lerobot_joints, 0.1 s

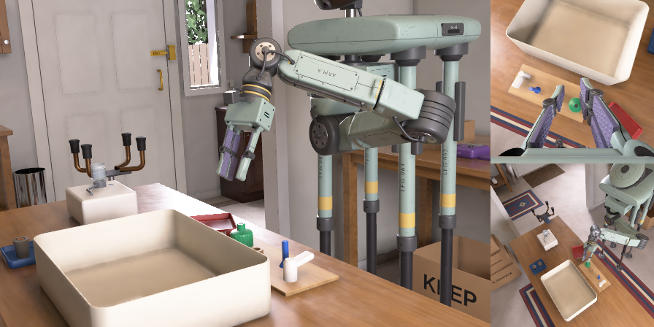R joints -75 99 60 121 92 95 -58, 693 103 179, 49 8 -87, 17 -98 1, 27. Torso joints 581. Base. Camera 1446 932 426, -67 -71 -20, -72 69 -5
{"j1.pos": -74.8, "j2.pos": 99.4, "j3.pos": 59.8, "j4.pos": 121.2, "j5.pos": 91.5, "j6.pos": 94.5, "j7.pos": -57.8, "grip.pos": 23, "t1.pos": 580.8, "forward.pos": 0.0, "left.pos": 0.0, "turn_left.pos": 0.0}

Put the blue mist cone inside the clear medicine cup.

{"j1.pos": -79.6, "j2.pos": 98.0, "j3.pos": 61.5, "j4.pos": 120.3, "j5.pos": 94.3, "j6.pos": 94.4, "j7.pos": -56.9, "grip.pos": 23, "t1.pos": 580.7, "forward.pos": 0.0, "left.pos": 0.0, "turn_left.pos": 0.0}
